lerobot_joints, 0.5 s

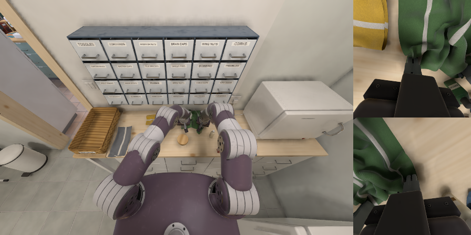R joints 0 52 40 56 -18 18 37, 573 -213 17, 25 -10 -96, -35 -94 0, 2. L joints -28 77 1 62 -12 29 37, 572 -52 16, 22 0 -97, 0 -100 0, 3. Torso joints 811. Base. Head 0 52. Camera 18 -1 830, 62 0 -78, 0 -100 0
{"right_j1.pos": 0.2, "right_j2.pos": 51.5, "right_j3.pos": 40.1, "right_j4.pos": 56.3, "right_j5.pos": -18.3, "right_j6.pos": 18.1, "right_j7.pos": 36.8, "right_grip.pos": 2, "left_j1.pos": -27.6, "left_j2.pos": 77.3, "left_j3.pos": 0.6, "left_j4.pos": 61.7, "left_j5.pos": -12.0, "left_j6.pos": 29.5, "left_j7.pos": 37.3, "left_grip.pos": 3, "t1.pos": 810.8, "forward.pos": 0.0, "left.pos": 0.0, "turn_left.pos": 0.0, "pan.pos": 0.0, "tilt.pos": 51.5}

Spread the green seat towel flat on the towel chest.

{"right_j1.pos": 0.2, "right_j2.pos": 39.9, "right_j3.pos": 44.8, "right_j4.pos": 62.8, "right_j5.pos": -23.0, "right_j6.pos": 16.3, "right_j7.pos": 41.3, "right_grip.pos": 3, "left_j1.pos": -28.3, "left_j2.pos": 65.6, "left_j3.pos": 4.4, "left_j4.pos": 73.0, "left_j5.pos": -19.4, "left_j6.pos": 23.5, "left_j7.pos": 44.9, "left_grip.pos": 1, "t1.pos": 810.8, "forward.pos": 0.2, "left.pos": 0.0, "turn_left.pos": 0.0, "pan.pos": 0.0, "tilt.pos": 51.5}
